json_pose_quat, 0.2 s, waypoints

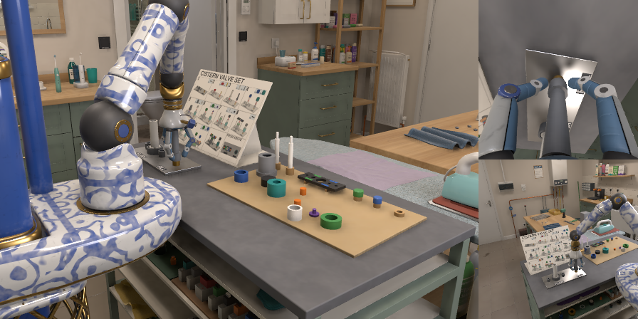R 382 328 51, 1 0 -100, -94 35 -1, 38, tips 0 -27 147, 23 13 147, -23 13 147. Base. Camera -250 -947 503, 54 78 -32, 82 -57 0
{"arm": {"position": [0.382, 0.328, 0.051], "rotation": [0.004, -0.571, 0.821, -0.002], "gripper": 0.038, "thumb": [0.000, -0.027, 0.147], "index": [0.023, 0.013, 0.147], "middle": [-0.023, 0.013, 0.147]}, "base": [0.000, 0.000, 0.000]}

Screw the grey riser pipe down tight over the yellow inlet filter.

{"arm": {"position": [0.382, 0.328, 0.050], "rotation": [0.001, -0.738, 0.675, -0.002]}}
